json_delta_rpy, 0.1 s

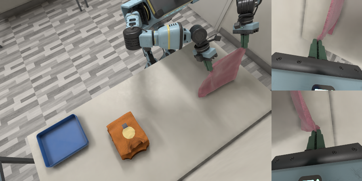R 653 -144 259, 60 15 -78, 79 -1 61, 3. L 654 114 261, 61 -15 -78, -78 1 -62, 2. Base. Camera 861 -688 999, -39 18 -90, 54 84 -7

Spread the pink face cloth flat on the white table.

{"right": {"position": {"x": -8.7, "y": 0.0, "z": -9.0}, "rotation": {"roll": 0.0, "pitch": 0.4, "yaw": 0.0}, "grip": 0.02}, "left": {"position": {"x": -8.8, "y": -0.2, "z": -9.0}, "rotation": {"roll": 0.0, "pitch": 0.4, "yaw": -0.2}, "grip": 0.00}}
